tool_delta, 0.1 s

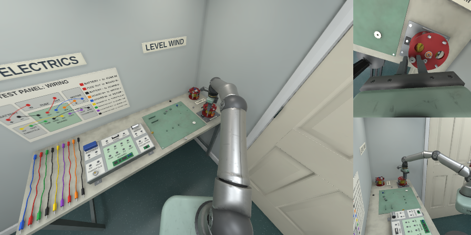R 260 619 713, 0 100 0, 53 0 85, 23. Head 2 45. Camera 719, 0 71 70, 100 0 0

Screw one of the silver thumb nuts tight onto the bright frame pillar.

R500501500500500445499
